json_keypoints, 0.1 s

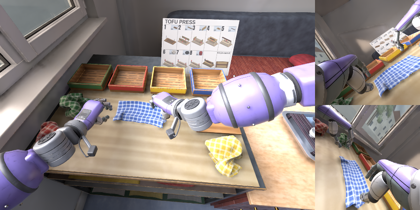R 514 -5 92, 30 12 -95, 73 61 31, 45, tips 15 17 124, 21 77 125, 4 77 125, -13 77 122. L 502 201 98, 56 -14 -82, -80 19 -57, 20, tips 15 -29 124, 21 -64 125, 4 -64 125, -13 -65 122. Base. Head 0 50. Camera 172 0 539, 64 0 -77, 0 -100 0
{"right": {"points": [478.1, -20.3, 204.9, 490.5, -25.1, 81.3, 538.3, 14.5, 101.8], "thumb": [14.8, 16.7, 124.1], "index": [21.3, 77.2, 124.9], "middle": [3.9, 77.0, 124.9], "ring": [-12.9, 77.4, 121.8]}, "left": {"points": [434.9, 218.0, 196.6, 485.7, 205.0, 86.8, 517.8, 197.5, 110.0], "thumb": [15.2, -29.1, 124.4], "index": [20.8, -64.3, 125.1], "middle": [3.9, -64.5, 125.2], "ring": [-12.7, -65.1, 121.6]}, "base": [0.0, 0.0, 0.000], "head": [0.002, 0.872]}

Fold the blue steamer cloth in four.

{"right": {"points": [496.1, -18.9, 203.1, 501.8, -26.8, 79.1, 544.4, 20.4, 95.3], "thumb": [14.9, 17.2, 124.0], "middle": [3.9, 77.1, 124.8]}, "left": {"points": [434.9, 217.9, 196.7, 485.9, 205.0, 87.0, 517.8, 197.5, 110.0], "thumb": [15.2, -29.2, 124.4], "index": [21.0, -65.0, 125.3], "middle": [4.0, -65.2, 125.1], "ring": [-12.6, -65.2, 121.6]}, "head": [0.001, 0.872]}
